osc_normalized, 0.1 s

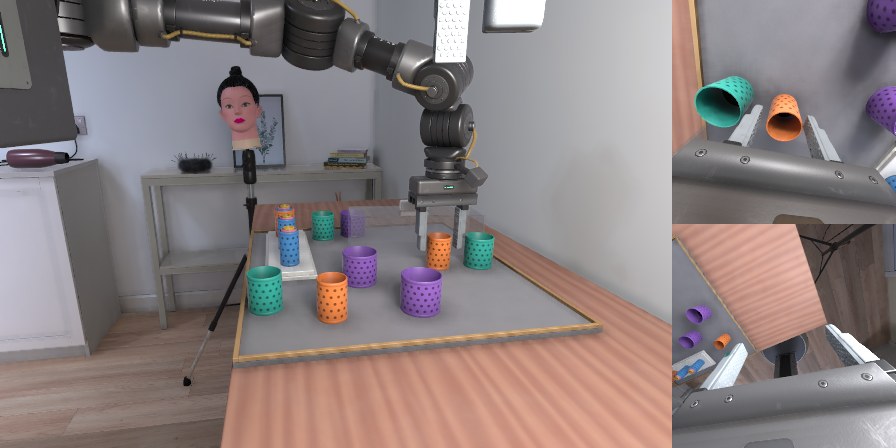R 574 -136 1134, 0 0 -100, 0 -100 0, 110. L 659 357 856, 0 0 -100, -98 -22 0, 58. Camera 517 -375 1094, -6 96 -27, 100 6 -1

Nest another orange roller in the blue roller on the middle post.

[0.000, 0.000, 0.000, 0.000, 0.000, 0.000, -1.00, -0.001, 0.001, -0.002, 0.000, 0.000, 0.000, 0.28]
